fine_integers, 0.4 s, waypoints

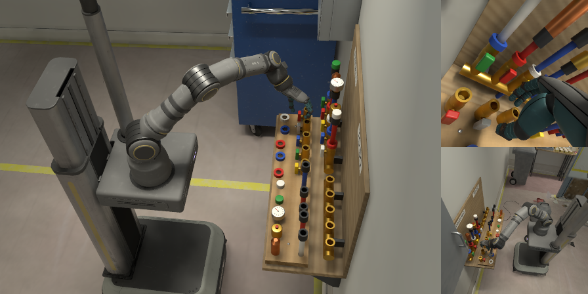R 527 278 131, 6 -4 -100, 90 -44 7, 41, tips 13 12 105, 20 66 105, 5 66 105. Base. Camera 516 -925 1348, -15 64 -76, 99 15 -7
52664,27815,13143,26117,16312,503,4103,1268,1246,10457,1979,6607,10547,522,6611,10511,0,0,0

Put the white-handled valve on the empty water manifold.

55222,28028,9320,26312,16115,481,4111,1280,1222,10457,1975,6648,10560,519,6544,10530,13,-17,2
